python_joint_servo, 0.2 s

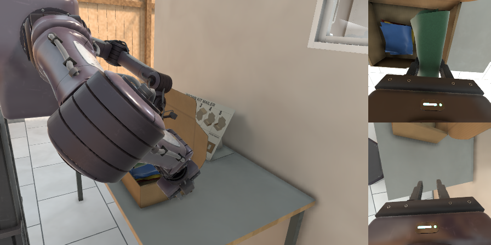R joints 2 82 -48 128 -16 -22 3, 379 -211 1000, 47 37 -80, 85 4 52, 36. L joints 74 29 -100 101 -75 -18 164, 401 81 983, 1 0 -100, 5 -100 0, 47. Torso joints 918. Base. Camera 30 -777 1461, 47 81 -34, 87 -48 6
right.servo_j([0.040, 1.425, -0.830, 2.226, -0.282, -0.382, 0.059])
right.gripper.move(0.036)
left.servo_j([1.286, 0.503, -1.737, 1.765, -1.310, -0.310, 2.861])
left.gripper.move(0.047)
torso.move(0.918)
base.move(0.000, 0.000, 0.000)

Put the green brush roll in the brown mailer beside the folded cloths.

right.servo_j([0.041, 1.425, -0.830, 2.225, -0.282, -0.382, 0.060])
left.servo_j([1.283, 0.484, -1.737, 1.722, -1.302, -0.303, 2.838])
left.gripper.move(0.042)
